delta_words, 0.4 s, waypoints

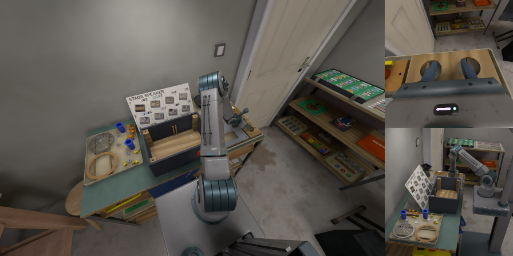R 400 707 639, 75 57 34, 41 0 -91, 59. Base. Camera 1598, 0 77 64, 100 0 0

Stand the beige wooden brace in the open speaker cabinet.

R down 8 tipaway 0 B500500500
